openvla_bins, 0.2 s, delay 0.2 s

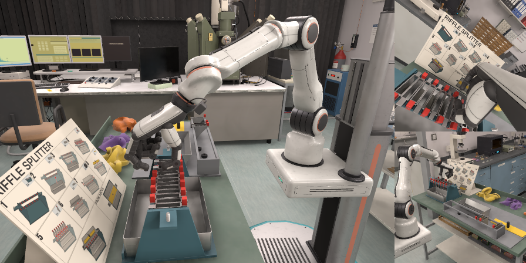R -118 108 710, -1 94 35, -100 2 -7, 18, tips 24 37 155, 25 91 157, 9 62 104, -14 57 93, -31 57 82. Base. Camera 509, 1 -94 -35

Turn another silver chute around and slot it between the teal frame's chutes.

135 114 149 127 154 138 26 128 128 128 128 128 128 128 128 128 128 128 129 128 127 129 128 128 128
